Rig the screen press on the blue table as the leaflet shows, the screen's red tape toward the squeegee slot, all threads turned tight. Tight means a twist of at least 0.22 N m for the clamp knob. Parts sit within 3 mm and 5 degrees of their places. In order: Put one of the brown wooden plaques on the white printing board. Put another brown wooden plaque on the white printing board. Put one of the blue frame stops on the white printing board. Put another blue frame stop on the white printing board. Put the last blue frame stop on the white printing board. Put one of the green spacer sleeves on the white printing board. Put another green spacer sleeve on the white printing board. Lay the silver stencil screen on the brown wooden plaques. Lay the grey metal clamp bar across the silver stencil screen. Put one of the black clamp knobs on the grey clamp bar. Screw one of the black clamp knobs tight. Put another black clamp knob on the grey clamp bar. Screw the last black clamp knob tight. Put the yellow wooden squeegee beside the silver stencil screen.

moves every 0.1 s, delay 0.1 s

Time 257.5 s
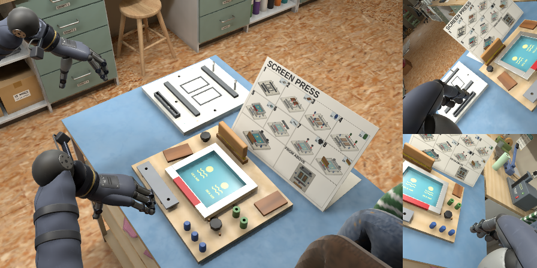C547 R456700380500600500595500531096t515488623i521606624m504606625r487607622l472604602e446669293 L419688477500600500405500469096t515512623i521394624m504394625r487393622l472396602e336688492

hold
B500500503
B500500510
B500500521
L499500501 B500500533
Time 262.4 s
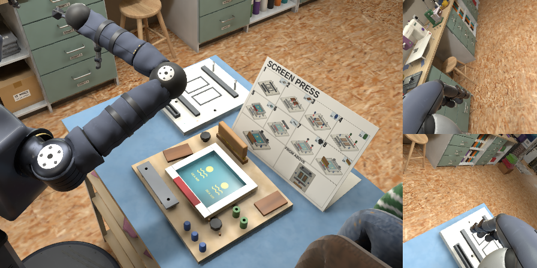C547 R430699521500600500550500587096t515488623i521606624m504606625r487607622l472604602e480669453 L337688569500600500450500413096t515512623i521394624m504394625r487393622l472396602e264689522

B500500438
L501500500 B500500433
R501500499 B500500428
B500500424
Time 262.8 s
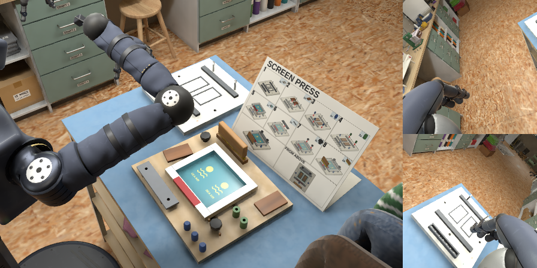C547 R452700503500600500568500574096t515488623i521606624m504606625r487607622l472604602e485669423 L371688570500600500432500426096t515512623i521394624m504394625r487393622l472396602e292688542

B500500421
R500500499 B500500419
B500500418
B500500417
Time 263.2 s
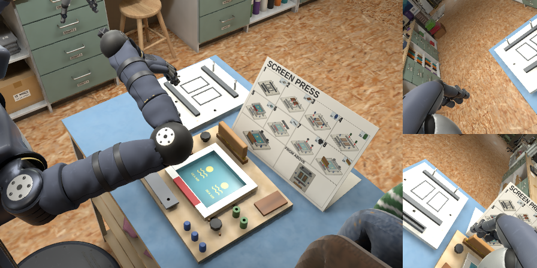C547 R470700478500600500583500555096t515488623i521606624m504606625r487607622l472604602e483669392 L408688563500600500416500445096t515512623i521394624m504394625r487393622l472396602e324688555

L500499499 B500500416
B500500417
B500500418
B500500420
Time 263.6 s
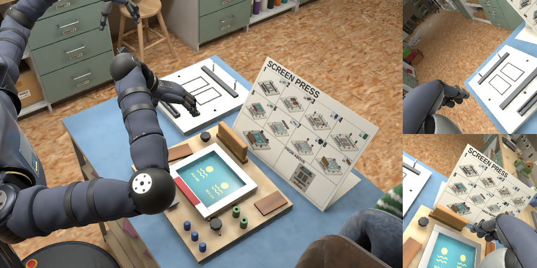C547 R481700448500600500595500533096t515488623i521606624m504606625r487607622l472604602e472669362 L443688546500600500405500468096t515512623i521394624m504394625r487393622l472396602e359688559

B500500423
B500500426
B500500430
B500500435
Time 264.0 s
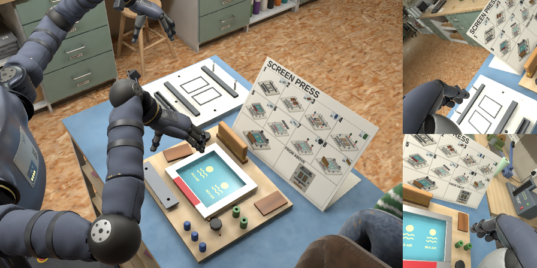C547 R485700423500600500599500513096t515488623i521606624m504606625r487607622l472604602e461669343 L466688526500600500401500487096t515512623i521394624m504394625r487393622l472396602e384688557

B500500440
L499500501 B500500446
B500500452
R500500501 B500500458
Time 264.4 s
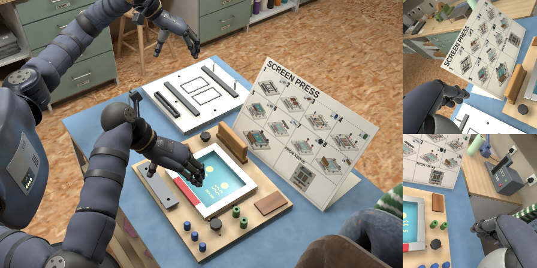C547 R484700401500600500600500495096t515488623i521606624m504606625r487607622l472604602e445669326 L484688506500600500400500505096t515512623i521394624m504394625r487393622l472396602e409688550

B500500465
R500500501 B500500473
L499500501 B500500480
B500500488
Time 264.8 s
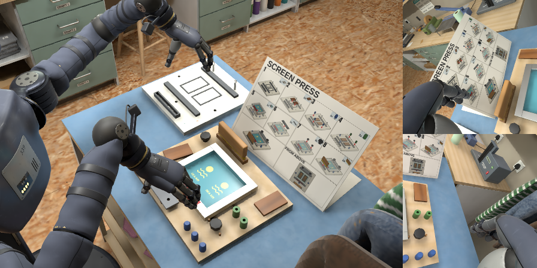C547 R482700388500600500599500485096t515488623i521606624m504606625r487607622l472604602e434669316 L492688492500600500401500515096t515512623i521394624m504394625r487393622l472396602e425688543

R499499502 L499500502 B500500495
hold
hold
hold
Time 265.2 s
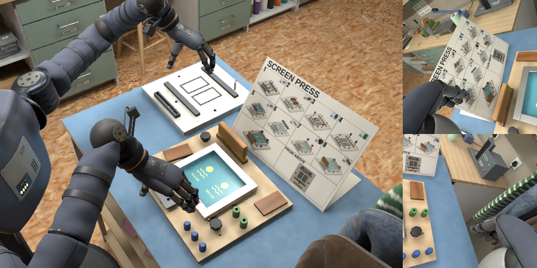C547 R481699388500600500599500484096t515488623i521606624m504606625r487607622l472604602e433669316 L493688492500600500401500516096t515512623i521394624m504394625r487393622l472396602e425689543

R500500499
hold
hold
R500500500
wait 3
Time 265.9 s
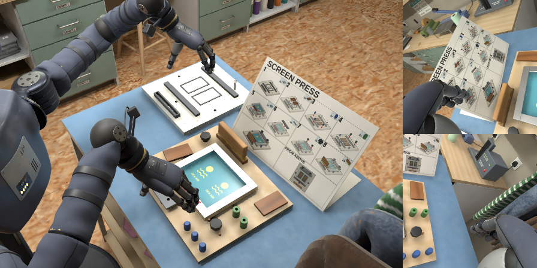C547 R481700388500600500599500484096t515488623i521606624m504606625r487607622l472604602e433669316 L493688492500600500401500516096t515512623i521394624m504394625r487393622l472396602e425689543

Lr500502500
Li501500500m501500500r500520501l501508504
Li502500500r501552487l503537506
Lm502500500r502563458l507561486
Li502500500r502543447l506555457
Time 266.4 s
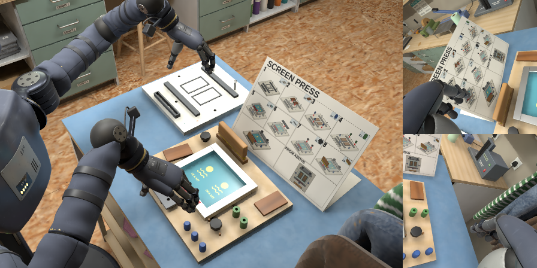C547 R481700388500600500599500484096t515488623i521606624m504606625r487607622l472604602e433669316 L493688492500600500401500516096t515512623i522395624m505394625r488431617l473419609e425689543

Lr502516459l505528452
Lr501502485l501504471
Lr500500498l500499491
R498499498 L501499499t500499500i500501500r500500497l500500497
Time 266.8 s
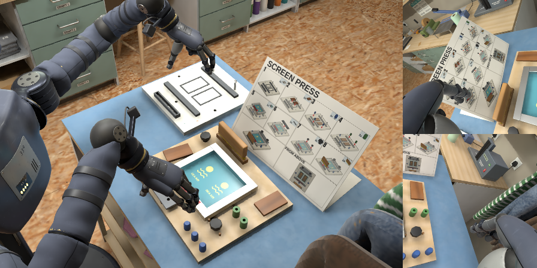C547 R481700388500600500599500484096t515488623i521606624m504606625r487607622l472604602e433669316 L493688492500600500401500516096t515512623i524395624m506394625r490460569l479461561e425689543

R487495489 L505496494500498500500m500501500
R475490479 L511493487500497500500r500500498l500500499
R469488473 L521494475500495500500r500500499
R468489471 L530497466500494500500
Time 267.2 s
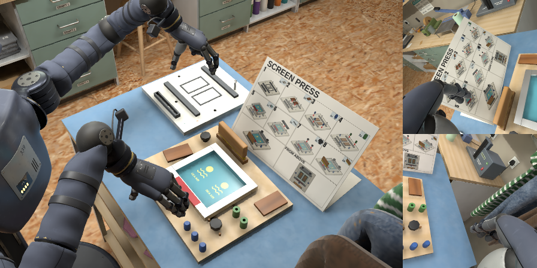C547 R474697382500600500599500484096t515488623i521606624m504606625r487607622l472604602e429668311 L496686488500600500401500513096t515511623i524396624m506395625r490460567l479461559e429688540

R470489472 L536502461500493500500
R470489474e471493475 L538506459500492499500
R469488475e466489476 L538511460501492499500
R468488474e466494477 L537514460500491499500
